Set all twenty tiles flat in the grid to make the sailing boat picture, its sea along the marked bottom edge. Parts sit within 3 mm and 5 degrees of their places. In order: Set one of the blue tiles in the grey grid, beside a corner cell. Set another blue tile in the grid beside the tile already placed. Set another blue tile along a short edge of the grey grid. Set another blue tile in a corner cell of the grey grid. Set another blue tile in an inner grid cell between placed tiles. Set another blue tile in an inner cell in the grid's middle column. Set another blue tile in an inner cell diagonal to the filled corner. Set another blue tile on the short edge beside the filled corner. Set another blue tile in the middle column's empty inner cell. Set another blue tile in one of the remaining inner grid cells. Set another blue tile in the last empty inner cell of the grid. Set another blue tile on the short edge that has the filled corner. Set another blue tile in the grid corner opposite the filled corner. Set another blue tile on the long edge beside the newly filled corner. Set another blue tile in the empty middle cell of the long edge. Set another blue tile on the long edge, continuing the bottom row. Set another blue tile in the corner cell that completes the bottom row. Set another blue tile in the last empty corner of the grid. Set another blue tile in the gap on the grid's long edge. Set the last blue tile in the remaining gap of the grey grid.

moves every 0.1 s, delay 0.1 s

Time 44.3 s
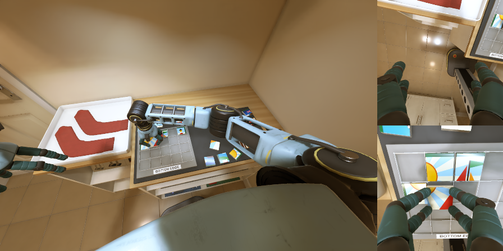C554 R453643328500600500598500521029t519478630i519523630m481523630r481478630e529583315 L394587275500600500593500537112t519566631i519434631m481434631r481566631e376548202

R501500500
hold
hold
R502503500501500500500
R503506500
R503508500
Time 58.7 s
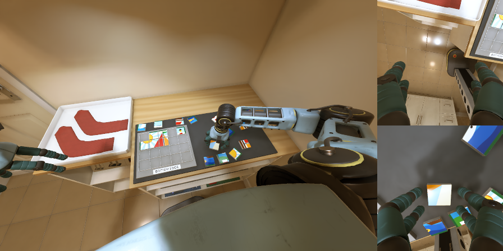C554 R534646328500600500596500473058t519463631i519537631m481537631r481463631e603571302 L394587275500600500593500537112t519566631i519434631m481434631r481566631e375548202

hold
hold
R500503500t500505500i500495500m500495500r500505500
R500508500
R500510500t500505500i500495500m500495500
R500509500t500505500i500495500m500495500r500505500
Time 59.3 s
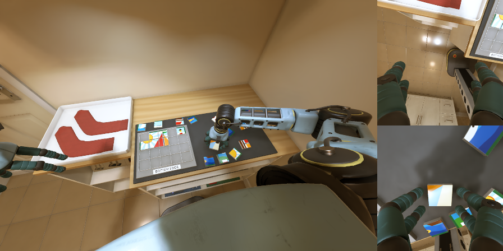C554 R534648328500600500596500473050t519467631i519534631m481533631r481467631e602572302 L394587275500600500593500537112t519566631i519434631m481434631r481566631e375548202

R500506499t500505500i500495500m500495500r500505500
R501504499t500505500i500494500m500495500r500506500
Rt500505500i500494500m500494500r500506500
Rt500503500i500499500m500498500r500506500
Rt500502499i500496499m500497499r500504499
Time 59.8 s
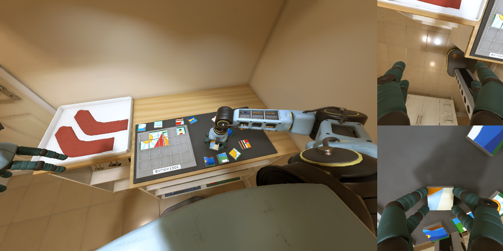C554 R534650328500600500596500473038t519474631i519528632m481528632r481473632e602572302 L394587275500600500593500537112t519566631i519434631m481434631r481566631e375548202

Rt500505499i500491498m500492498r500508498
Rt500507498i500488497m500489497r500510497
Rt500507498i500489497m500489497r500511497
Rt500506499i500490498m500490498r500510498
R501500499t500507498i500488497m500489497r500511497
R501494499
R500487499
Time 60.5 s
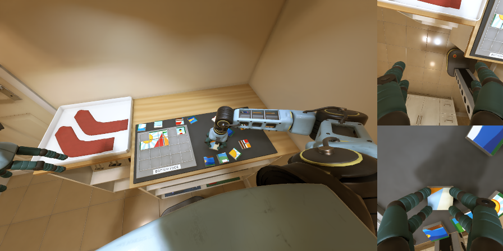C554 R534650328500600500596500473029t519478630i519523631m481523630r481478630e602572302 L394587275500600500593500537112t519566631i519434631m481434631r481566631e375548202

R494479500500494500500
R487474501500486500500
R475476502500473500500
R464481503500462500500
R455489504500452500500
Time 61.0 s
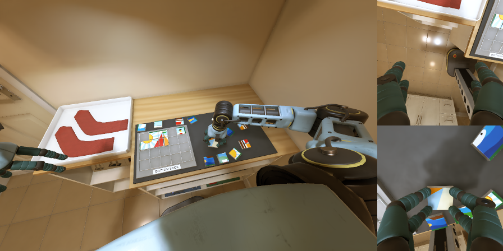C554 R528641329500600500600500493029t519478630i519523631m481523630r481478630e598573306 L394587275500600500593500537112t519566631i519434631m481434631r481566631e375548202

R450494505500446500500
R447498505500444500500
R447499504500443501500
R447499504500443501500
R447499504500442501500
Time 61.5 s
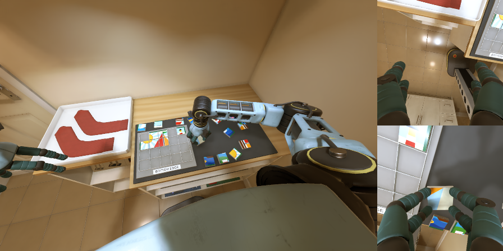C554 R507639331501600499575500566029t519478630i519523631m481523630r481478630e579580316 L394587275500600500593500537112t519566631i519434631m481434631r481566631e376548202

R448499505501443501500
R449500505501445501500
R455503504501450501500
R462505503500457501500
R472508502500468501500
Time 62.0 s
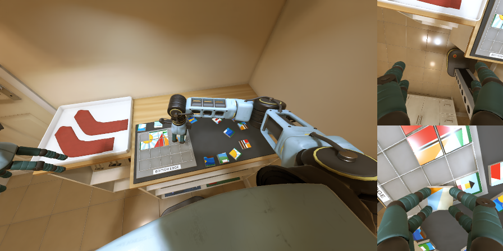C554 R485640333501600500504500600029t519478630i519523631m481523630r481478630e559580321 L394587275500600500593500537112t519566631i519434631m481434631r481566631e376548202

R482509501500479501500
R491507500501489501500
hold
hold
hold
